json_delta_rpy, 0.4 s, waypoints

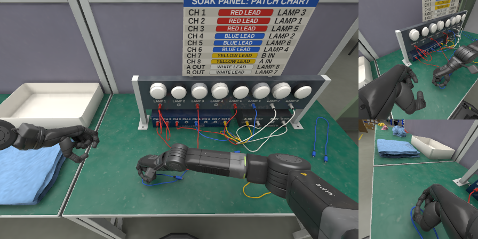R 350 145 835, -30 28 -91, 68 73 0, 0, tips 19 39 108, 19 50 109, 7 45 62, -10 43 56, -22 42 51. L 350 278 1029, -21 -46 -87, -95 31 6, 13, tips 18 -27 107, 17 -66 108, 7 -44 75, -10 -40 66, -22 -39 59. Base. Head 0 47. Camera 71 2 1485, 68 0 -73, 0 -100 0

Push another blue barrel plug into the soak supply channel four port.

{"right": {"position": {"x": -30.7, "y": 46.7, "z": -24.7}, "rotation": {"roll": -0.2, "pitch": 0.2, "yaw": 12.4}, "thumb": {"thumb_x": -0.1, "thumb_y": 11.5, "thumb_z": -7.3}, "index": {"index_x": 1.8, "index_y": -11.1, "index_z": -8.2}, "middle": {"middle_x": 0.0, "middle_y": 0.0, "middle_z": 0.1}, "ring": {"ring_x": 0.0, "ring_y": 0.1, "ring_z": -0.6}, "little": {"little_x": -0.4, "little_y": 0.0, "little_z": 0.4}}, "left": {"position": {"x": 0.0, "y": 0.4, "z": -0.1}, "thumb": {"thumb_x": 0.0, "thumb_y": 0.1, "thumb_z": 0.0}, "index": {"index_x": 0.0, "index_y": 0.1, "index_z": 0.0}, "middle": {"middle_x": 0.0, "middle_y": 0.0, "middle_z": 0.1}, "ring": {"ring_x": 0.0, "ring_y": -0.1, "ring_z": 0.6}, "little": {"little_x": 0.2, "little_y": 0.1, "little_z": 0.0}}, "base": {"forward": 0.0, "left": 0.1, "turn_left": 0.0}}
